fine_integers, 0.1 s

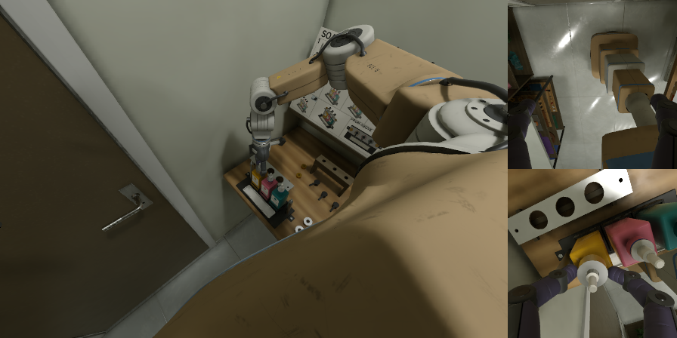R 374 -334 995, 0 0 -100, -90 44 0, 32, tips 0 -24 146, 0 24 146. L 332 230 1364, -18 0 -98, 0 -100 0, 126, tips 0 75 146, 0 -74 147. Base. Head -40 55. Camera 71 -47 1581, 44 -37 -82, -64 -77 0
37397,-33356,99523,16633,-26614,-39,3172,0,-2413,14600,0,2419,14644,33229,22986,136351,-31278,-15,2859,12610,0,7455,14602,0,-7403,14656,0,0,0,-6974,9588

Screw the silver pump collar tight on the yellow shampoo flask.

37392,-33356,99519,16620,-26621,-40,1687,0,-2013,14500,0,1819,14544,33216,22967,136355,-31286,-13,2853,12610,0,7455,14602,0,-7403,14656,1,-2,0,-6972,9586
